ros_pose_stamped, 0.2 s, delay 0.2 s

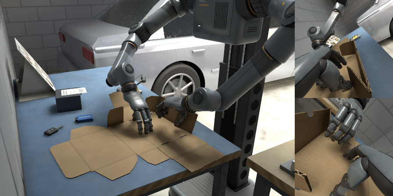R 512 31 816, 1 3 -100, 4 100 3, 96, tips 17 -13 122, 29 106 123, 6 110 124, -18 107 121. L 416 105 848, -2 -39 -92, -23 90 -37, 47, tips 16 -15 124, 26 -79 125, 6 -79 124, -15 -79 121. Base. Camera 975 833 1306, -49 -79 -38, -85 53 -1
right_pose: {position: {x: 0.5118, y: 0.0308, z: 0.8157}, orientation: {x: 0.019, y: 1.000, z: 0.015, w: 0.006}}
right_gripper: {position: 0.0960}
right_thumb: {thumb_x: 0.0174, thumb_y: -0.0134, thumb_z: 0.1217}
right_index: {index_x: 0.0291, index_y: 0.1061, index_z: 0.1235}
right_middle: {middle_x: 0.0056, middle_y: 0.1099, middle_z: 0.1240}
right_ring: {ring_x: -0.0180, ring_y: 0.1070, ring_z: 0.1210}
left_pose: {position: {x: 0.4163, y: 0.1051, z: 0.8479}, orientation: {x: 0.111, y: -0.974, z: 0.196, w: 0.031}}
left_gripper: {position: 0.0474}
left_thumb: {thumb_x: 0.0162, thumb_y: -0.0151, thumb_z: 0.1237}
left_index: {index_x: 0.0265, index_y: -0.0790, index_z: 0.1247}
left_middle: {middle_x: 0.0056, middle_y: -0.0790, middle_z: 0.1244}
left_ring: {ring_x: -0.0155, ring_y: -0.0794, ring_z: 0.1211}
base: {forward: 0.0000, left: 0.0000, turn_left: 0.000}

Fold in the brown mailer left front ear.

right_pose: {position: {x: 0.5111, y: 0.0298, z: 0.8046}, orientation: {x: 0.018, y: 1.000, z: 0.003, w: 0.001}}
right_thumb: {thumb_x: 0.0164, thumb_y: -0.0103, thumb_z: 0.1227}
right_index: {index_x: 0.0289, index_y: 0.1063, index_z: 0.1235}
right_middle: {middle_x: 0.0056, middle_y: 0.1109, middle_z: 0.1248}
right_ring: {ring_x: -0.0176, ring_y: 0.1069, ring_z: 0.1214}
left_pose: {position: {x: 0.4007, y: 0.0975, z: 0.8423}, orientation: {x: 0.091, y: -0.975, z: 0.196, w: 0.045}}
left_gripper: {position: 0.0465}
left_thumb: {thumb_x: 0.0166, thumb_y: -0.0164, thumb_z: 0.1237}
left_index: {index_x: 0.0261, index_y: -0.0794, index_z: 0.1247}
left_middle: {middle_x: 0.0056, middle_y: -0.0791, middle_z: 0.1244}
left_ring: {ring_x: -0.0158, ring_y: -0.0792, ring_z: 0.1211}
